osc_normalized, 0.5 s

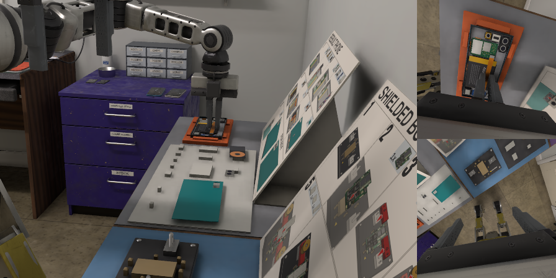R 384 -42 285, 0 0 -100, 0 -100 0, 110. L 308 530 26, 0 0 -100, 94 35 0, 8. Base. Camera 811 -517 394, -42 85 -33, 89 45 3

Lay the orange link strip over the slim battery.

[0.000, 0.000, 0.000, 0.000, 0.000, 0.000, -1.00, 0.000, 0.000, 0.000, 0.000, 0.000, 0.000, 0.59, 0.000, 0.000, 0.000]
